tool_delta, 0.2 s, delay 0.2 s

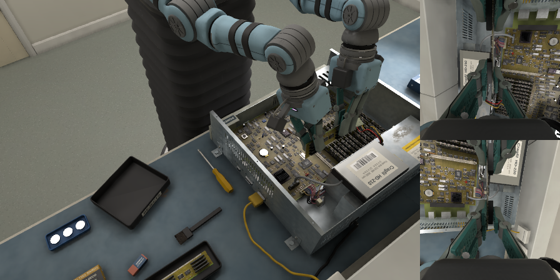R 185 530 392, 34 93 -11, 58 -30 -76, 9. L 260 540 445, 0 94 -35, -59 28 76, 9. Camera 767, -5 79 61, 100 6 0

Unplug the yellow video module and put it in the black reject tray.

R500500500500500500491 L500500500500500500517
